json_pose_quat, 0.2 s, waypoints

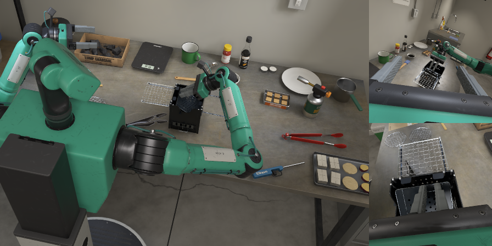R 595 -274 150, 0 79 -61, 100 2 1, 17. L 531 78 410, 38 -92 -11, -91 -40 12, 110. Camera -638 -423 1328, 67 7 -74, 18 -98 7
{"right": {"position": [0.595, -0.274, 0.150], "rotation": [0.311, -0.627, -0.642, -0.314], "gripper": 0.017}, "left": {"position": [0.531, 0.078, 0.410], "rotation": [0.401, 0.645, -0.376, 0.532], "gripper": 0.110}}

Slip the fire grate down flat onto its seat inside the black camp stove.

{"right": {"position": [0.593, -0.266, 0.140], "rotation": [0.247, -0.645, -0.667, -0.279], "gripper": 0.000}, "left": {"rotation": [0.401, 0.644, -0.376, 0.532]}}
